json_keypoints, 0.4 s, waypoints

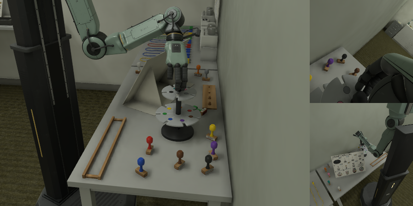R 523 102 227, -1 0 -100, 52 -85 0, 35, tips 20 30 149, 31 83 149, 8 83 150, -13 49 72. Base. Camera 1007 -879 728, -46 75 -47, 86 52 0
{"arm": {"points": [524.2, 102.6, 347.2, 509.0, 125.7, 227.2, 537.5, 79.2, 227.1], "thumb": [20.0, 29.8, 148.6], "index": [30.9, 83.4, 149.5], "middle": [8.5, 83.4, 149.8], "ring": [-13.4, 49.2, 72.1]}, "base": [0.0, 0.0, 0.000]}

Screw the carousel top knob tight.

{"arm": {"points": [522.6, 101.2, 347.2, 496.1, 111.7, 227.4, 547.1, 91.1, 226.9], "thumb": [19.3, 29.2, 148.7], "index": [31.4, 83.2, 150.4], "middle": [8.5, 83.2, 149.6], "ring": [-13.4, 48.7, 78.5]}, "base": [0.1, 0.0, 0.000]}
